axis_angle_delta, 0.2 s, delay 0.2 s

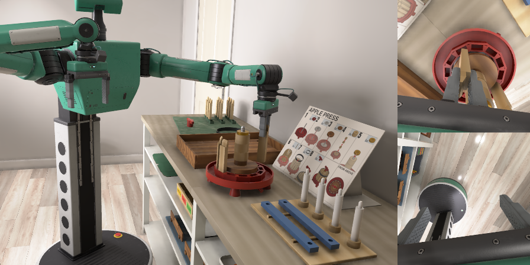R 463 -329 321, 0 0 -100, 0 -100 0, 110. L 792 174 202, 0 0 -100, 8 -100 0, 13. Base. Camera 1413 -971 530, -61 75 -26, 77 64 5

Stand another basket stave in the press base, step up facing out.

right position: -0.1 0.0 0.0
left position: -3.0 -10.5 0.0; rotation: -0.04 -0.07 1.00 6.1; gripper: 0.0
base: 0.0 0.0 0.0
